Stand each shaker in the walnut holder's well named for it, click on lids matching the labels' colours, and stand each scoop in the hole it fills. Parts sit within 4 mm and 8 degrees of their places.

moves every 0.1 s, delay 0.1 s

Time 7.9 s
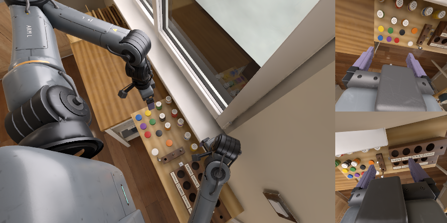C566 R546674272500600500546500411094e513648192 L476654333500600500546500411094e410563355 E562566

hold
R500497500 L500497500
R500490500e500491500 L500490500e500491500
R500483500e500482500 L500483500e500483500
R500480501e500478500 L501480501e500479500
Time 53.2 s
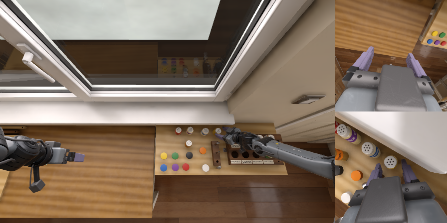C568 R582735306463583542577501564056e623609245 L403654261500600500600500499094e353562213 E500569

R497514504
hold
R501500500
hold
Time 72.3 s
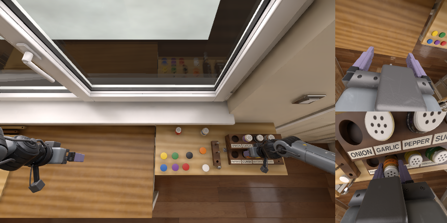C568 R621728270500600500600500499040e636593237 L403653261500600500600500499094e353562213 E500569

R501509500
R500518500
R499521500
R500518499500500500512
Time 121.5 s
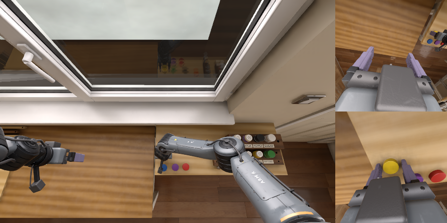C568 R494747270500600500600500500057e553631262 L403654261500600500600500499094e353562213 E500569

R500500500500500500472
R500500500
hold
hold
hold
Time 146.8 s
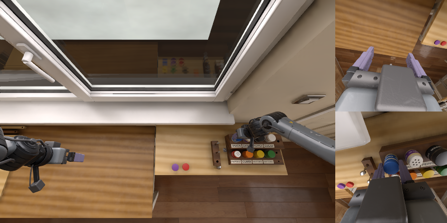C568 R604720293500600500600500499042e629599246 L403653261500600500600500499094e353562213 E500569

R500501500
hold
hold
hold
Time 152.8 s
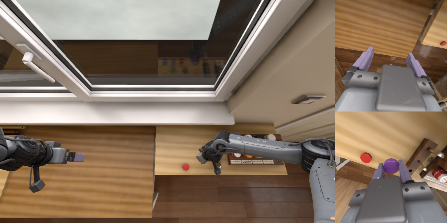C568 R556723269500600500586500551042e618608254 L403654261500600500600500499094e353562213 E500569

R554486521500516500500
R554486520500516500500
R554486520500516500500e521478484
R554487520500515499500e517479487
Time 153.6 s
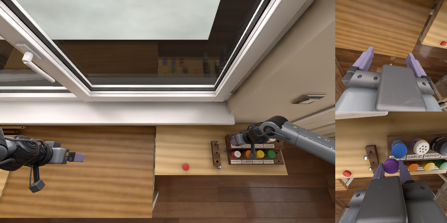C568 R604711287500600500600500507042e635590241 L403653261500600500600500499094e353562213 E500569

R543503516500506500500
R528509510
R514513505500501499500
R505511502
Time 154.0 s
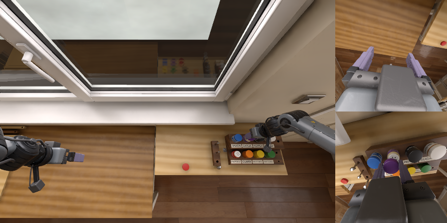C568 R620712293500600500600500500042e634592242 L403653261500600500600500499094e353562213 E500569

R501506501
R501503500
hold
hold
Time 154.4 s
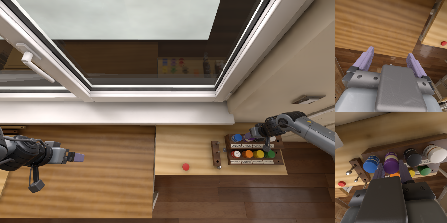C568 R621715293500600499600500500042e633593242 L403653261500600500600500499094e353562213 E500569

hold
R499504500
R499509500
R499513500
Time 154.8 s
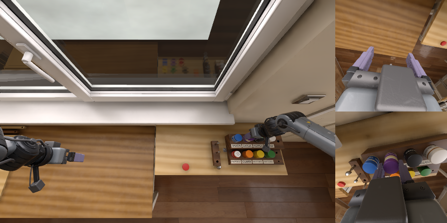C568 R621717293500600499600500500042e632594243 L403653261500600500600500499094e353562213 E500569

R500514500
R500513499
R500510499
hold
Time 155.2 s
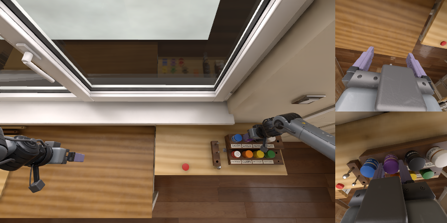C568 R621720294500600499600500500042e631596244 L403654261500600500600500499094e353562213 E500569

hold
hold
R499503498500501500500
R499496499
R500492499
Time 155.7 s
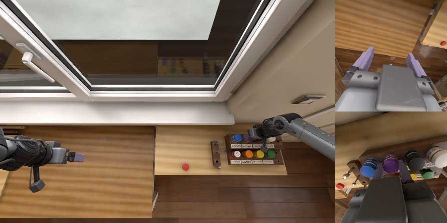C568 R621720293500600500600500499042e632596243 L403653261500600500600500499094e353562213 E500569

R501490500
R500493500
hold
hold
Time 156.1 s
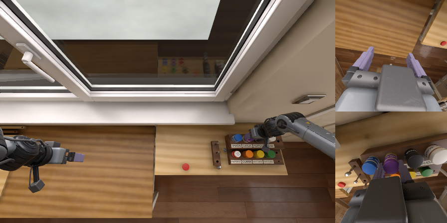C568 R621717293500600500600500499042e633594242 L403653261500600500600500499094e353562213 E500569

R500499500
hold
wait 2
R500504501
R500508501
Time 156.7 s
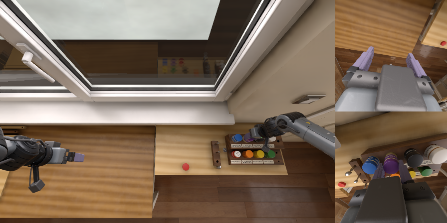C568 R621717293500600500600500499042e632594243 L403653261500600500600500499094e353562213 E500569

R500508500
R500506499500499500510
hold
R500501500
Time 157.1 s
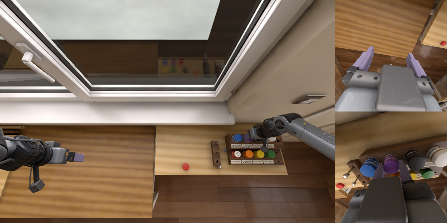C568 R621720293500600499600500500042e631596243 L403653261500600500600500499094e353562213 E500569

hold
hold
hold
R492485497e506488497
R482472492500500500505
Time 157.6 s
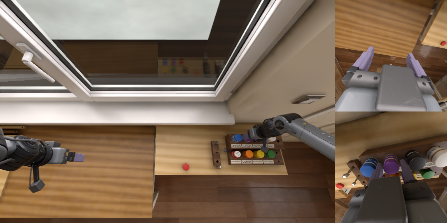C568 R621720293500600499600500500052e631596243 L403653261500600500600500499094e353562213 E500569

R466478485
R450491478
R442502475
R442509475
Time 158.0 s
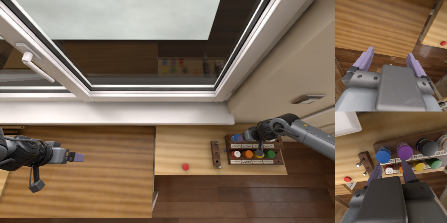C568 R603712286500600500600500500057e634593241 L403653261500600500600500499094e353562213 E500569

R442511475e488515512
R442511475
R443511475
R443511474
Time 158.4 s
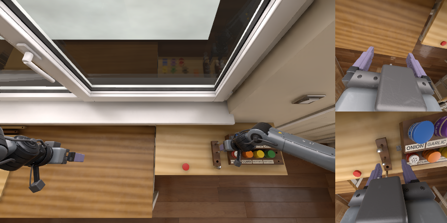C568 R577716275500600500600500500057e627602246 L403654261500600500600500499094e353562213 E500569

R443510475e473526516
R443510476e469527517
R442511475500500500500e464530515
R444513475e461531512
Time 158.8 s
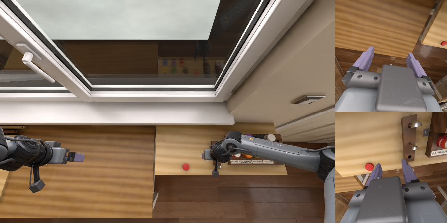C568 R552721264500600500600500500057e614614253 L403654261500600500600500499094e353562213 E500569

R448518477e460530508
R455522480e461528503
R470521487e472520500
R486518494e484511498
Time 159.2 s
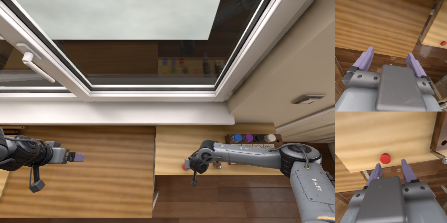C568 R530730254500600500600500500057e598626255 L402654261500600500600500499094e353562213 E500569

R497513498e493506498
R499508499e497502499
hold
hold
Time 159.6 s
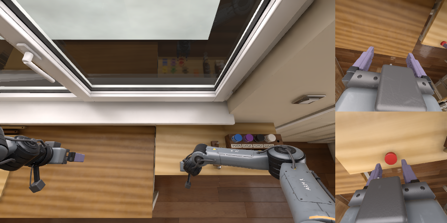C568 R528735253500600500600500500057e595628255 L403654261500600500600500499094e353562213 E500569

hold
hold
hold
R500514500
R500528500
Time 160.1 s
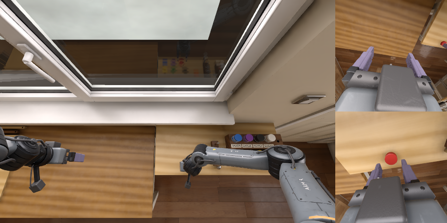C568 R528737253500600500600500499057e594628254 L403654261500600500600500499094e353562213 E500569

R500529499
R500521500
R500511500
R500503500
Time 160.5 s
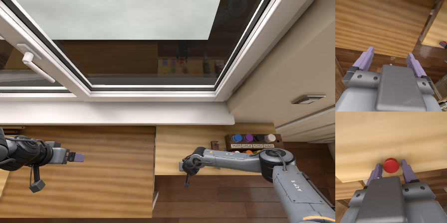C568 R528747253500600500600500500057e591632252 L403654261500600500600500499094e353562213 E500569

hold
R501500501500500500472
R500500500
hold
hold
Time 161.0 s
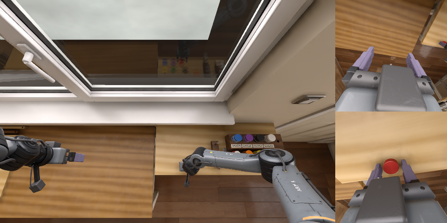C568 R528747253500600500600500500047e591632252 L403654261500600500600500499094e353562213 E500569

hold
hold
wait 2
R504482501e510492506
R512465503e523483507
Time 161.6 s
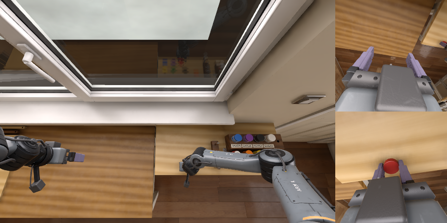C568 R528744253500600500600500500042e593630253 L402654261500600500600500499094e353562213 E500569

R529461508e535476503
R543465510e543471499
R552473512e546468494
R557480513e545467488
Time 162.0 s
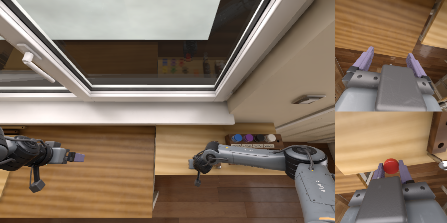C568 R545728257500600500600500500042e610618253 L403654261500600500600500499094e353562213 E500569

R559483513e542467484
R559484514e538467481
R558485514e534468479
R558485514e529469479
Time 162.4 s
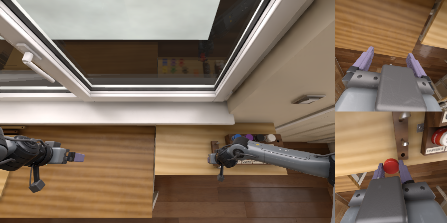C568 R571721263500600500600500500042e627603245 L403654261500600500600500499094e353562213 E500569

R559486513e525471478
R558489513e520475479
R553501512e512485485
R544512511e505495493
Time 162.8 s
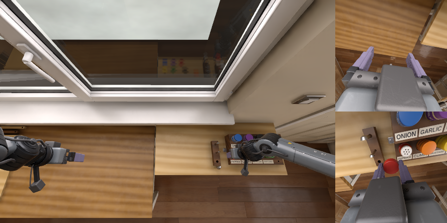C568 R596718269500600500600500500042e636593236 L403654261500600500600500499094e353562213 E500569

R528518507
R512517503
R502513501
R500508500
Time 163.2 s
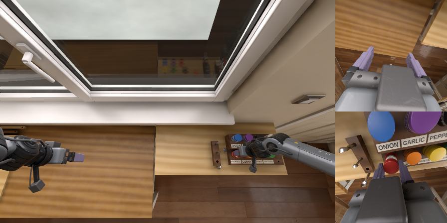C568 R604724271500600499600500500042e635595237 L403653261500600500600500499094e353562213 E500569

hold
hold
hold
R500505500
R500510500
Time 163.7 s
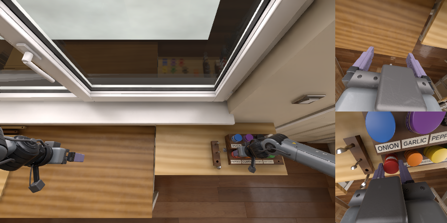C568 R604725271500600500600500500042e634596237 L403654261500600500600500499094e353562213 E500569

R500513500
R500514500
R499513499
R499510499
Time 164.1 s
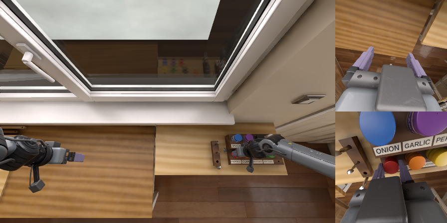C568 R604730271500600499600500500042e633599238 L403654261500600500600500499094e353562213 E500569

hold
hold
hold
R499503499
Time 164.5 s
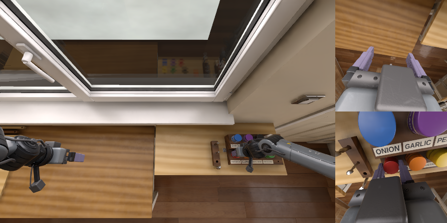C568 R604730271500600499600500500042e632599238 L403654261500600500600500499094e353562213 E500569

R499496499
R499492500
R500490501
R500493501
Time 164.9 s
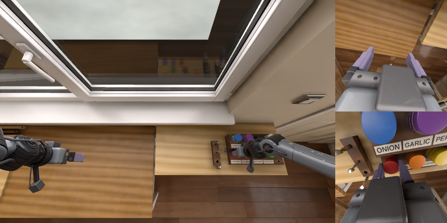C568 R604728271500600500600500500042e634598237 L403653261500600500600500499094e353562213 E500569

R501497500
hold
hold
hold
R500504499
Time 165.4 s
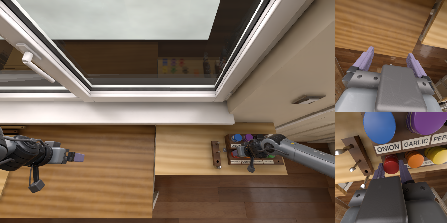C568 R604727271500600500600500500042e634597237 L403653261500600500600500499094e353562213 E500569

R499508499
R499508500
R500505501500500500510
R500503501
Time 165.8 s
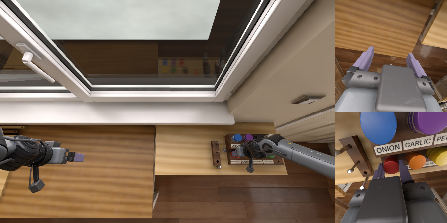C568 R604730271500600499600500500042e633599238 L403653261500600500600500499094e353562213 E500569

R500501500
hold
hold
hold
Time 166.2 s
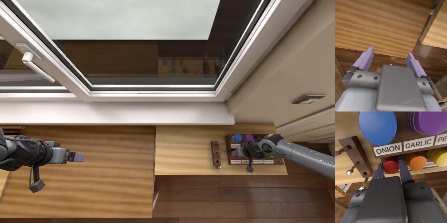C568 R604730271500600499600500500052e633599238 L403654261500600500600500499094e353562213 E500569

hold
hold
R495484501500497500500
R490470501500492500484e508482498
R486473502500483500500e505484502
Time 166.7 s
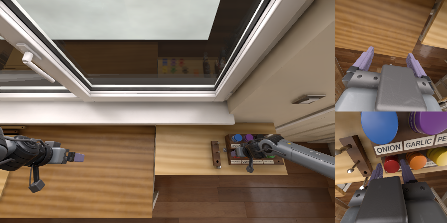C568 R602725271500600500600500503052e635595237 L403653261500600500600500499094e353562213 E500569

R481482502500474500500
R479489502500467500500
R480494502500463500500
R480497502500461500500
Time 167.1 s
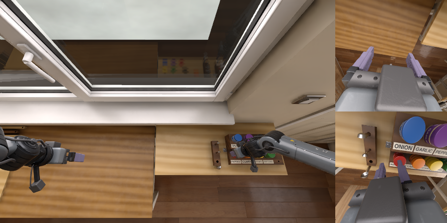C568 R594718272500600500590500545036e634594240 L403654261500600500600500499094e353562213 E500569

R481498502500461500500e493500515
R482499502500461500500
R481499502500461500500
R479501501500463500500
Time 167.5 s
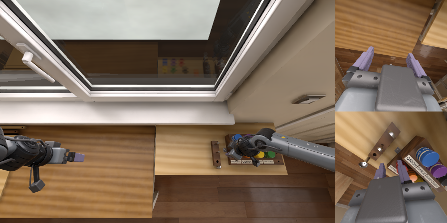C568 R586717273500600500548500588036e631594246 L403653261500600500600500499094e353562213 E500569

R479504502500466500500
R481506502500475500500e487504517
R485508502500485500500
R492508501500492500500
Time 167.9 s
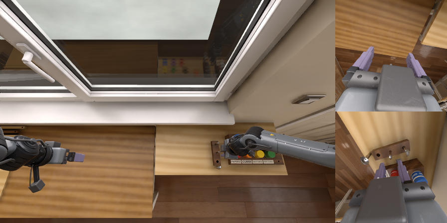C568 R577719274500600500505500600036e625596253 L403654261500600500600500499094e353562213 E500569

R497506500
R500503500
R500501500
hold
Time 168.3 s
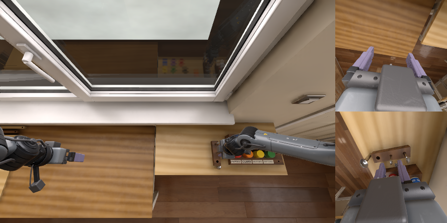C568 R576722274500600500501500600036e624597254 L403654261500600500600500499094e353562213 E500569

hold
R500509500
R500517500
R500517500
R501513501
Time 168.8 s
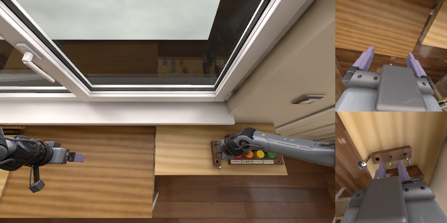C568 R576726274500600500501500600036e622601254 L403654261500600500600500499094e353562213 E500569

R501507500
hold
hold
R500500500500500500464
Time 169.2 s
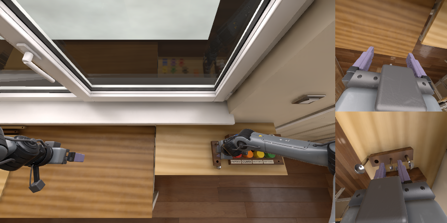C568 R576729274500600500501500600036e622602254 L403654261500600500600500499094e353562213 E500569

hold
hold
hold
hold
hold
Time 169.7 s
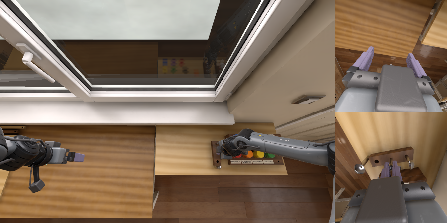C568 R576729274500600500501500600006e621602254 L403654261500600500600500499094e353562213 E500569

hold
hold
R500484500
R501467500
R507457500
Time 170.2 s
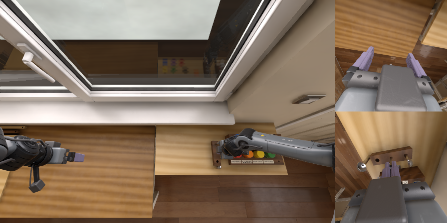C568 R576722274500600500501500600006e625598253 L403654261500600500600500499094e353562213 E500569

R515455498e522470486
R533463496
R550475493
R559487491
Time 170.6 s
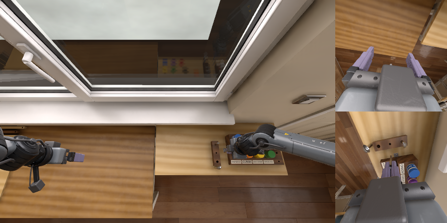C568 R590706272500600500501500600006e636585242 L403653261500600500600500499094e353562213 E500569

R561495491
R562499492
R563500491
R562500492
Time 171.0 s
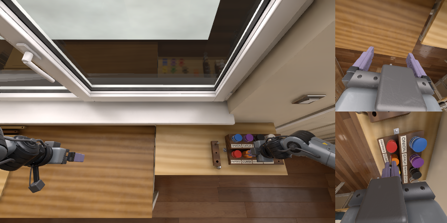C568 R617704268500600500501500600006e643579225 L403653261500600500600500499094e353562213 E500569

R562499492
R562499492
R562500491
R561503492
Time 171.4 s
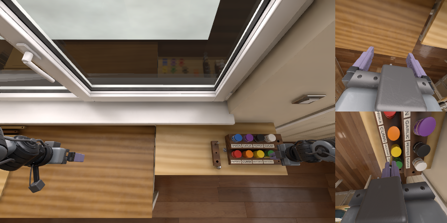C568 R645704264500600500501500600006e645576218 L403653261500600500600500499094e353562213 E500569

R559507492e499501505
R551518493
R540528496
R522529496
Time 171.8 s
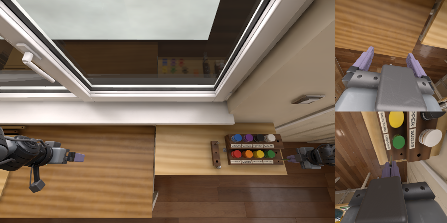C568 R668712261499600500501500600006e643581224 L403654261500600500600500499094e353562213 E500569

R507522498
R501514499
R500508500
R500503500
